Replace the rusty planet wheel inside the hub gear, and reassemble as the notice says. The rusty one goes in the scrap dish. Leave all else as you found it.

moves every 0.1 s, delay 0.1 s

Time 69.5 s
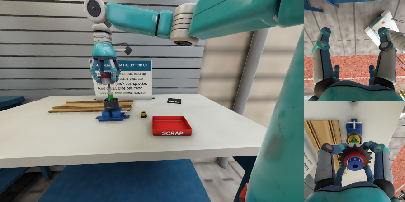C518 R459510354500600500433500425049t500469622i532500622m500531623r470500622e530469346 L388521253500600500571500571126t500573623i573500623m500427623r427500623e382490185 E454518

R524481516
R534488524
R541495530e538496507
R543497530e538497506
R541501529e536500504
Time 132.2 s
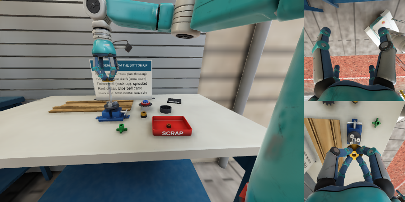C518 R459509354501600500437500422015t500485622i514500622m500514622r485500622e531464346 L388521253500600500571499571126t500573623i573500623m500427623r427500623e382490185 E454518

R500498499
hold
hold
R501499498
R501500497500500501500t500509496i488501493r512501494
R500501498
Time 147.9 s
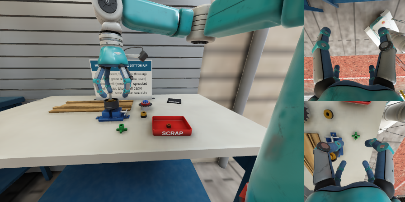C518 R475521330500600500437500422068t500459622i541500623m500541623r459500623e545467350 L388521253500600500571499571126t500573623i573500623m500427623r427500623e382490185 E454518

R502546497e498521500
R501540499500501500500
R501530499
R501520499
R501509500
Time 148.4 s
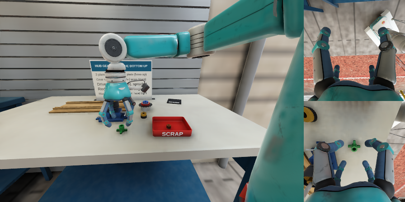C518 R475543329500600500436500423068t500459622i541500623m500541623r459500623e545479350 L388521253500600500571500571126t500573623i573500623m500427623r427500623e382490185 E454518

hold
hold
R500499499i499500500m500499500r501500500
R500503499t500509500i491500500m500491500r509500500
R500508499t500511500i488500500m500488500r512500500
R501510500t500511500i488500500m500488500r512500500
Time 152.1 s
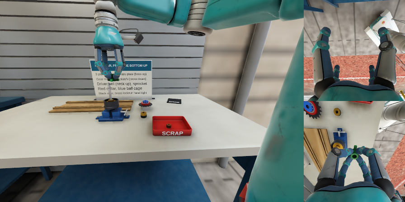C518 R470504337501600500437500422012t500487622i513500622m500513622r487500622e542461348 L388521253500600500571499571126t500573623i573500623m500427623r427500623e382490185 E454518

R476500536
R479505532
R486509523501500501500
R492510513
R498507505
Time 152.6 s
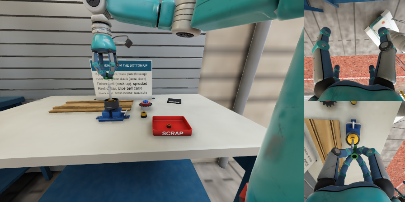C518 R460506353501600500437500422012t500487622i513500622m500513622r487500622e531463346 L388521253500600500571499571126t500573623i573500623m500427623r427500623e382490185 E454518

hold
hold
hold
R500499499
R500500499
R500501499
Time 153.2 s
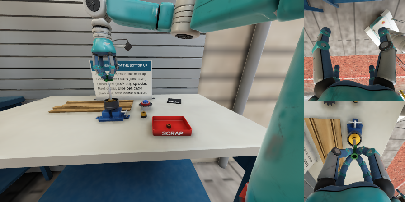C518 R459508354500600500437500422012t500487622i513500622m500513622r487500622e531464346 L388521253500600500571500571126t500573623i573500623m500427623r427500623e382490185 E454518

R501502499
R501503499
R501503499
R501503499
R501503499
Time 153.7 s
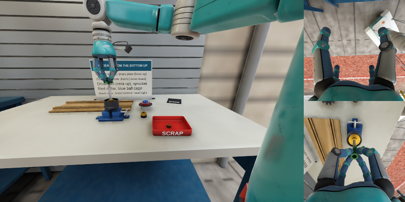C518 R459510354500600500437500422012t500487622i513500622m500513622r487500622e531465346 L388521253500600500571499571126t500573623i573500623m500427623r427500623e382490185 E454518

hold
hold
hold
R500506499
R500514499
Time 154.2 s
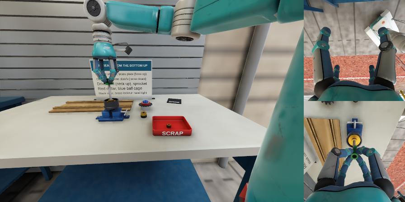C518 R459511354500600500437500422012t500487622i513500622m500513622r487500622e531466346 L388521253500600500571499571126t500573623i573500623m500427623r427500623e382490185 E454518

R500520499
R501521498e501507502
R501521498
R500519498
R500515498
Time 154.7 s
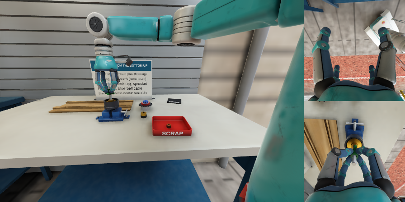C518 R459523353500600500437500422012t500487622i513500622m500513622r487500622e531470347 L388521253500600500571500571126t500573623i573500623m500427623r427500623e382490185 E454518

R500510498
R500506498
R500504498
hold
hold
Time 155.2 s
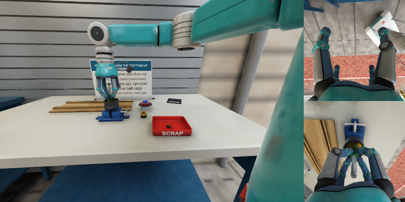C518 R459528353500600500437500422012t500487622i513500622m500513622r487500622e531473347 L388521253500600500571500571126t500573623i573500623m500427623r427500623e382490185 E454518

hold
R500498498t500504499i493500497m500493497r507500497
R500497498t500499500i499500500m500499500r501500500
Rt500499500i502500500m500502500r498500500
R500496498t500497500i503500500m500503500r497500500
R500488499t500497499i504500499m500504499r496500499
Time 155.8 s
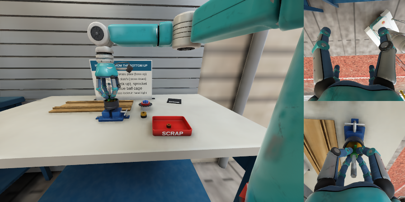C518 R459527353500600500437500422016t500485623i515500623m500514622r485500623e531473347 L388521253500600500571500571126t500573623i573500623m500427623r427500623e382490185 E454518

R500479499t500492500i508500500m500508500r491500500
R501473500t500484500i516500500m500516501r484500500
R501470500t500477501i523500501m500524501r477500501
R501469500t500474501i528500501m500528501r473500501
R502470500r479500500
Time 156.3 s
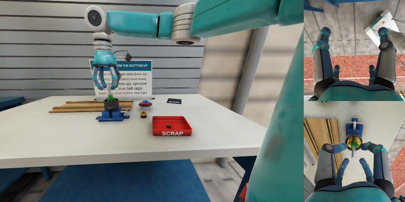C518 R459516353500600500437500422054t500465623i533500623m500533623r467500623e531469346 L388521253500600500571500571126t500573623i573500623m500427623r427500623e382490185 E454518

R507474504
R514479510
R525487517
R534493524e530495507
R539497528e533497507
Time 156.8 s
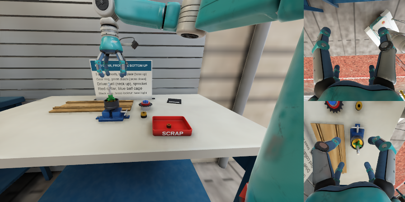C518 R466505359500600500437500422084t500451624i549500624m500549623r450500623e536463347 L388521253500600500571499571126t500573623i573500623m500427623r427500623e383490185 E454518

R539499528e534498505
R540501528
R539507528
R532518524
R526530519500501500500
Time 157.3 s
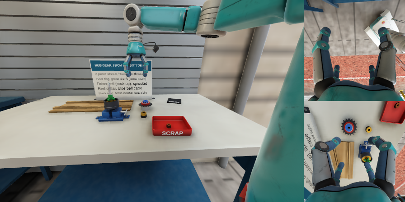C518 R485507373500600500437500422085t500451624i550500624m500549623r450500623e553463350 L388521253500600500571499571126t500573623i573500623m500427623r427500623e382490185 E454518

R518539512
R512544507
R506543503
R503538501
R501529500
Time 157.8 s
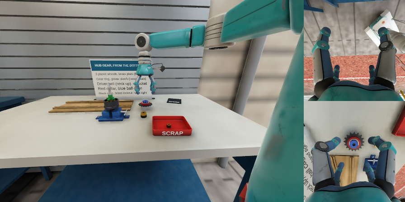C518 R494530379500600500436500423085t500451624i550500624m500549623r450500623e561472350 L388521253500600500571499571126t500573623i573500623m500427623r427500623e382490185 E454518

R501520500e499505500
R500509500e498500500
R500501499e500502500
Re500501500
hold
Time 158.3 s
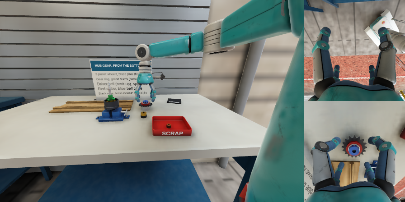C518 R494537379500600500436500423085t500451624i550500624m500549623r450500623e560475351 L388521253500600500571499571126t500573623i573500623m500427623r427500623e382490185 E454518

hold
R500507500
R500515501
R500520500
R501519499
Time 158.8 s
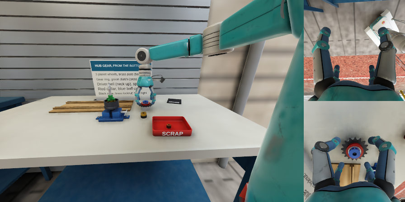C518 R494542380500600500436500423085t500451624i550500624m500549623r450500623e560477351 L388521253500600500571500571126t500573623i573500623m500427623r427500623e382490185 E454518

R501518499
R501515500
R500508500
hold
hold
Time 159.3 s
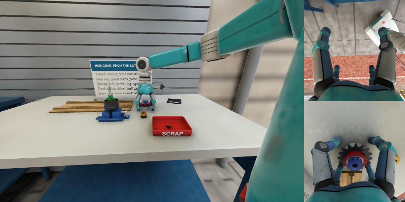C518 R494550380500600500436500423085t500451624i550500624m500549623r450500623e559482350 L388521253500600500571499571126t500573623i573500623m500427623r427500623e382490185 E454518

hold
Rt500508500i492500500m500492500r508500500
Rt500512500i489500500m500488500r512500500
Ri489500500m500488500r512500500
Rt500512500i488500500m500488500r512500500
Rt500506500i489500500m500493500r511500500
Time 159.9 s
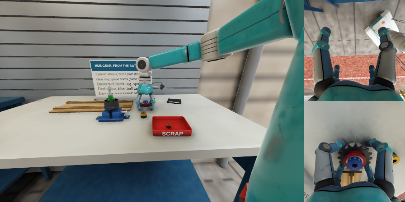C518 R494550380500600500436500423063t500462624i540500624m500538623r461500623e559482350 L388521253500600500571499571126t500573623i573500623m500427623r427500623e382490185 E454518

Rt500506500i494500500m500495500r505500500
Rt500502500r502500500
Rt500506498i494500498m500494498r504500498
Rt500510496i487500495m500487496r512500496
Rt500515495i480500493m500480493r518500494
Rt500513496
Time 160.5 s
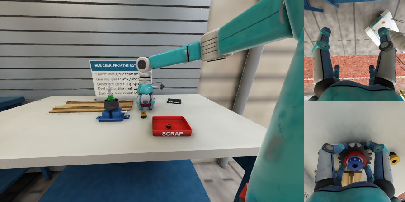C518 R494550380500600500436500423050t500469623i532500623m500533623r469500622e559482350 L388521253500600500571500571126t500573623i573500623m500427623r427500623e382490185 E454518

R500497499i482500494
R500491499
R500482499
R501470499
R501459499
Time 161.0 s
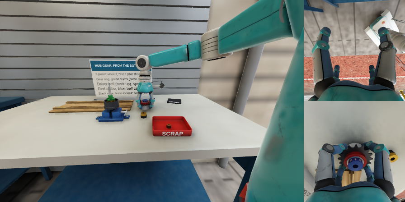C518 R493547380500600500436500423049t500470623i532500623m500532623r470500622e559480350 L388521253500600500571500571126t500573623i573500623m500427623r427500623e382490185 E454518

R500452499
R500449499
R499448498e498477499
R496448496e497477498
R491451492e492481498
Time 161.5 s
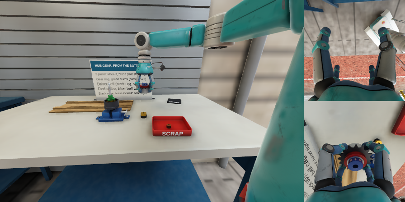C518 R493523379500600500436500423049t500470623i532500623m500532623r470500622e560470350 L388521253500600500571500571126t500573623i573500623m500427623r427500623e382490185 E454518

R485455488e486483498
R478466482i482501494r516501495e481488498
R470480476i482501494r516501495e475493498
R464492471500499500500i482502494r516502495e470499498
R461497469i482502494r516502495e469499496
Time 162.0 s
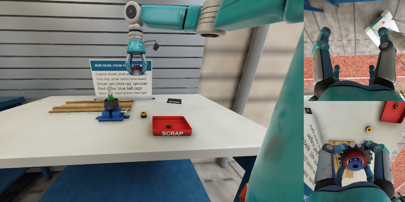C518 R483504372500600500436500423049t500470623i532500623m500532623r470500622e552462350 L388521253500600500571500571126t500573623i573500623m500427623r427500623e382490185 E454518

R461498469i482502494r516502495
R462500470i482502494r516502495
R467505473i482502494r516502495
R476513480i482502494r516502495
R486516488i482502494r516502495
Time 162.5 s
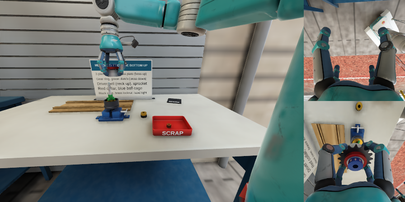C518 R463505357500600500437500422049t500470623i532500623m500532623r470500622e534463347 L388521253500600500571499571126t500573623i573500623m500427623r427500623e383490185 E454518

R494515495i482502494m501480493r516502495
R499512498i482502494m501480493r516502495
R501508499i482503494m501480493r516503495
R501504499i482503494m501480493r516503495
Ri482503494m501480493r516503495
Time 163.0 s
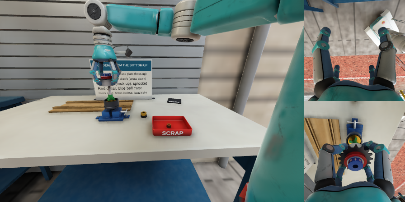C518 R459513354500600500437500422049t500470623i532500623m500532623r470500623e531467346 L388521253500600500571500571126t500573623i573500623m500427623r427500623e382490185 E454518

Ri482503494m501480493r516503495
Rt500511497i482503494m501480493r516503495
Ri482503494m501480493r516503495
R502498500i482503494m501480493r516503495
R502499501i482503494m501480493r516503494
R502501501i482503494m501480493r516503494
R502502500i482503494m501480493r516503494
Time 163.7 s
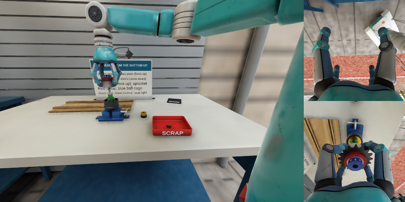C518 R459515354500600500437500422049t500470623i532500623m500532623r470500623e531467346 L388521253500600500571500571126t500573623i573500623m500427623r427500623e382490185 E454518

R501503499i482503494m501480493r516503495
R501503499i482503494m501480493r516503495
R500503499i482503494m501480493r516503495
R501503499i482503494m501480493r516503495
R501503499i482504494m501480493r516504495
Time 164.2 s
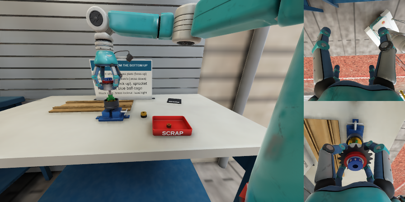C518 R459518354500600500437500422049t500470623i532500623m500532623r470500623e532469347 L388521253500600500571499571126t500573623i573500623m500427623r427500623e382490185 E454518

R501503499i482504493m501479492r516504494
R501503499i482504493m501479492r516504494
R501503500i482504493m501479492r516504494
R501503500i482504494m501480493r516504494
R501503499i482504494m501481493r516504494
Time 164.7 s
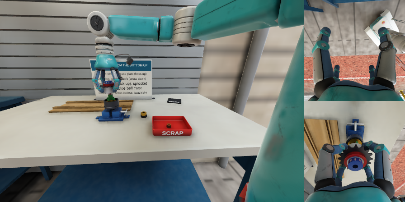C518 R459521354500600500437500422049t500470623i532500623m500532623r470500623e532470347 L388521253500600500571499571126t500573623i573500623m500427623r427500623e382490185 E454518

R501501499i482504494m501480493r516504495
Rt500510497i482504494m501480493r516504495
Ri482504494m501480493r516504495
Ri482504494m501480492r516504494
Ri482504494m501480492r516504494
R501502499i482504494m501480493r516504494
R501509499i482504494m501481493r516504494e500501500
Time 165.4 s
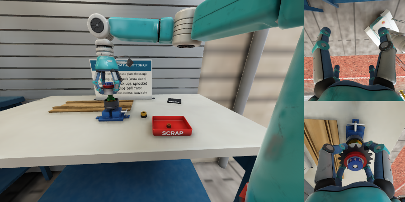C518 R459522354500600500437500422049t500470623i532500623m500532623r470500623e532471347 L388521253500600500571499571126t500573623i573500623m500427623r427500623e382490185 E454518

R501513499i482504494m501481493r516504494
R501511499i482504494m501480493r516504494
R501509498i482504494m501480493r515504495
R501505499i482504494m501481493r516504494
Ri482504494m501481493r516504494
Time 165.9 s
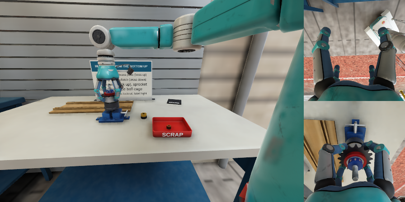C518 R459530354500600500437500422049t500470623i531500623m500532623r470500623e532475347 L388522253500600500571500571126t500573623i573500623m500427623r427500623e383491184 E454518

R502500499i482504494m501481493r516504494
Ri482504494m501481493r516504494
Ri482504494m501481493r516504494
Ri482504494m501481493r516504495
R501498499i482505494m501481493r516505495
Ri482505494m501481493r516505495
Ri482505494m501480493r516505494
Ri482505494m501480493r516505494
R501498499i482505494m501480493r516505494
Ri482505494m501481493r516505494
Ri482505494m501481493r516505495
Ri482505494m501480493r516505495
Rt500507498i487503496m501486495r511503496
Rt500502499i496501499m500496499r503501499
Rt500499500i501500500m500501500r499500500
Rt500498500i502500500m500502500r498500500
Rt500497500i503500500m500503500r497500500
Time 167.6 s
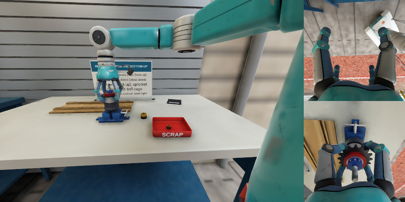C518 R459530354500600500437500422051t500469623i532500623m500533623r468500623e532475347 L388522253500600500571499571126t500573623i573500623m500427623r427500623e383491184 E454518

Rt500495500i504500500m500504500r496500500
Rt500487500i513500500m500512500r487500500
Rt500486500i514500500m500513500r486500500
Rt500489500
Ri506500500r494500500
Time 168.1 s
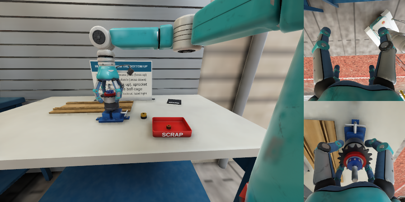C518 R459530354500600500437500422073t500457623i543500623m500543623r457500623e532475347 L388522253500600500571500571126t500573623i573500623m500427623r427500623e383491184 E454518

Rm500502500
hold
R500497500
R501488499
R501479499
R501471499
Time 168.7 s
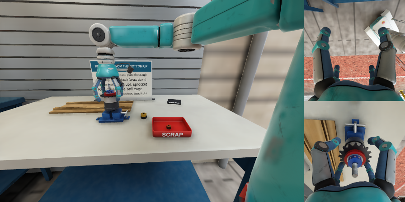C518 R459527354500600500437500422083t500452623i548500623m500548623r452500623e532474347 L388522253500600500571500571126t500573623i573500623m500427623r427500623e383491184 E454518

R501468499
R501471499
R501477500
R500482500
R500486499
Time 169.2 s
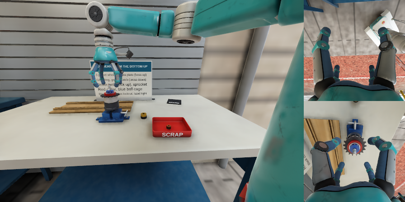C518 R460513354500600500437500422083t500452623i548500623m500548623r452500623e532468346 L388522253500600500571500571126t500573623i573500623m500427623r427500623e383491184 E454518

R501492499
R501496499
hold
hold
R510498500500495500500t500505500i495500500m500495500r505500500
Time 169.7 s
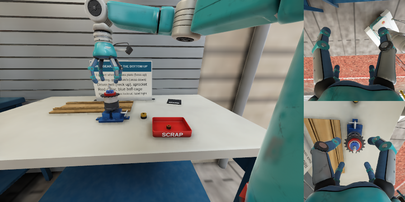C518 R459511354500600500437500422083t500452623i548500623m500548623r452500623e531466346 L388522253500600500571499571126t500573623i573500623m500427623r427500623e383491184 E454518

R521497501500488500500t500512500i488500500m500488500r512500500
R533496502500482500500t500512500i488500500m500488500r512500500
R542498501500477500500t500512500i488500500m500488500r512500500
R547501502500473500500t500512500i488500500m500488500r512500500e547496506
R548507502500471500500t500511500i488500500m500488500r512500500
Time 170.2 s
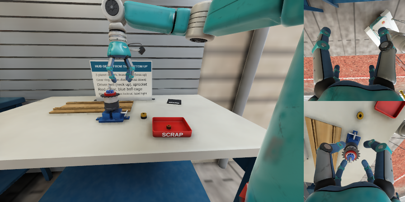C518 R474510355500600500463500407056t500466623i536500623m500536623r465500623e544466349 L388522253500600500571499571126t500573623i573500623m500427623r427500623e383491185 E454518

R541520502500471500500t500504499i495500499m500495499r505500499
R532533501500471500500t500503500i498500500m500498500r502500500
R522544501500471500500t500503499i496500499m500496499r504500499
R513547500500472500500t500508498i489500497m500489497r511500497
R506546500500473499500t500501500i499500500m500499500r501500500
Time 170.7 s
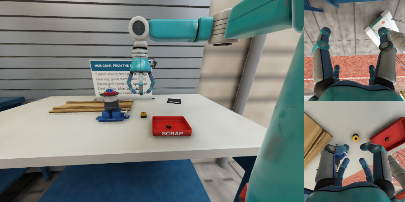C518 R492526356500600500516500401038t500475623i526500623m500526623r474500622e564469350 L388521253500600500571499571126t500573623i573500623m500427623r427500623e382490185 E454518

R502541499500475500500t500504499i494500498m500494498r506500498
R501531499500481500500t500497502i503500502m500503502r496500502
R501521499500487500500t500497501
R501510500500493500500
hold
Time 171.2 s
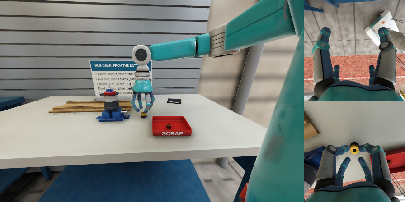C518 R493544355500600500550500413035t500476623i524500623m500524623r476500623e565478350 L388521253500600500571499571126t500573623i573500623m500427623r427500623e382490185 E454518

Ri501500500m500501500
hold
R500499499
R500505499
R500512499
R501514500
R501512500
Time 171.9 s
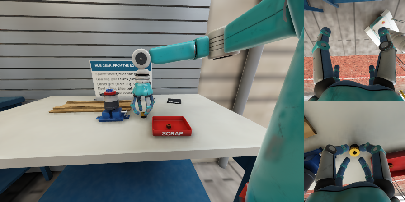C518 R493546355500600500550500414037t500475623i525500623m500525623r475500623e564480350 L388521253500600500571499571126t500573623i573500623m500427623r427500623e382490185 E454518

R500507499
hold
hold
hold
Rt500505500i495500500m500495500r505500500
hold
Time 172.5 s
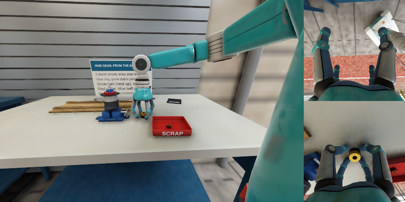C518 R493551355500600500550500414037t500475623i525500623m500525623r475500623e564482350 L388521253500600500571500571126t500573623i573500623m500427623r427500623e382490185 E454518

Rt500505500i495500500m500495500r505500500
Rt500505500i495500500m500495500r505500500
Rt500501499i498500499m500498499r502500499
Rt500505498i492500497m500493497r507500497
Rt500508496i488500494m500488494r511500494
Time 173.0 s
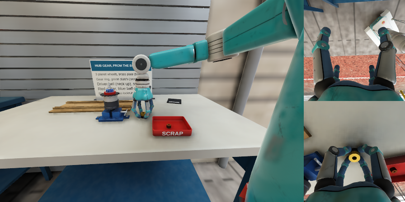C518 R493550355500600500550500414025t500480623i520500623m500519623r481500623e564482350 L388521253500600500571499571126t500573623i573500623m500427623r427500623e382490185 E454518

Rr511500495
R501498500i489500495
R501497500
R501491500501498500500
R500481499501495500500
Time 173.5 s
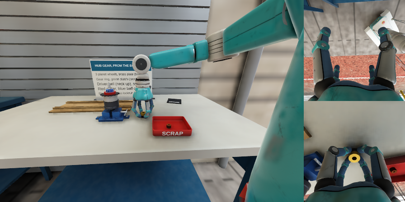C518 R493550356500600500550500414022t500482622i518500622m500518622r482500622e564482350 L388521253500600500571500571126t500573623i573500623m500427623r427500623e382490185 E454518

R500468499500491501500
R501457499500488500500t500508496i488500494m500489495
R500450499500485500500t500509496i486500494m500487494r512500495
R499447499500484500500t500510495i485500492m500485493r514500493
R496446499500483500500t500511495i484500492r515500493
